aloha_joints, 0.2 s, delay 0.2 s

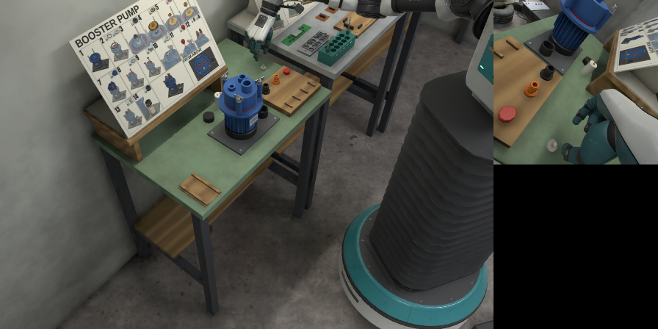R joints 28 58 55 83 -77 -65, 435 -611 850, 0 0 -100, 83 55 0, 19, tips 15 23 124, 15 71 125, 6 44 74, -10 41 66, -21 39 59. Torso joints 333. Base. Camera 933 649 1898, -21 -60 -77, -94 33 0
[0.488, 1.014, 0.962, 1.456, -1.353, -1.140, 0.20, 0.015, 0.023, 0.124, 0.015, 0.071, 0.125, 0.006, 0.044, 0.074, -0.010, 0.041, 0.066, -0.021, 0.039, 0.059, 0.333, 0.000, 0.000, 0.000]

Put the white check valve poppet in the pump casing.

[0.527, 0.977, 0.851, 1.421, -1.342, -1.204, 0.20, 0.015, 0.023, 0.124, 0.014, 0.071, 0.125, 0.006, 0.044, 0.073, -0.010, 0.040, 0.065, -0.022, 0.039, 0.059, 0.333, 0.000, 0.000, 0.000]
